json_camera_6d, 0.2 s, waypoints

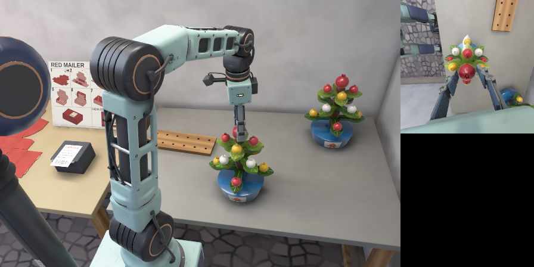R 120 -16 947, 11 75 65, -2 -65 76, 54. Base. Camera 890, -10 -76 -64
{"arm": {"position": [0.120, -0.016, 0.947], "rotation": [-0.994, 0.099, 0.055, -0.022, -0.650, 0.759], "gripper": 0.054}, "base": [0.000, 0.000, 0.000]}

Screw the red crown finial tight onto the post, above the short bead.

{"arm": {"position": [0.119, -0.016, 0.947], "rotation": [-0.870, 0.389, -0.302, -0.480, -0.531, 0.698], "gripper": 0.054}, "base": [0.000, 0.000, 0.000]}
